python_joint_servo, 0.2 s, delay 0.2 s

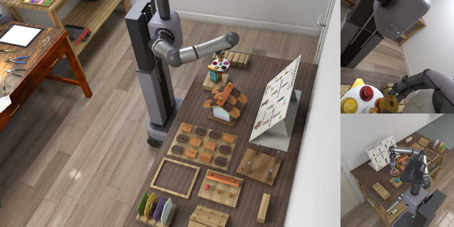R joints 123 46 68 91 -31 -96 -91, 411 -115 225, -2 -1 -100, -70 71 1, 21, tips 13 22 104, 21 56 105, 6 56 105, -8 36 46. Torso joints 737. Base. Camera 864 -1493 1527, -33 54 -77, 92 37 -13
arm.servo_j([2.143, 0.810, 1.195, 1.591, -0.533, -1.667, -1.581])
arm.gripper.move(0.021)
arm.move_thumb(0.013, 0.022, 0.104)
arm.move_index(0.021, 0.056, 0.105)
arm.move_middle(0.006, 0.056, 0.105)
arm.move_ring(-0.008, 0.036, 0.046)
torso.move(0.737)
base.move(0.000, 0.000, 0.000)

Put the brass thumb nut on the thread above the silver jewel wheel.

arm.servo_j([2.137, 0.828, 1.186, 1.607, -0.553, -1.652, -1.598])
arm.gripper.move(0.005)
arm.move_thumb(0.014, 0.032, 0.102)
arm.move_index(0.019, 0.049, 0.104)
arm.move_middle(0.006, 0.053, 0.103)
arm.move_ring(-0.008, 0.037, 0.046)
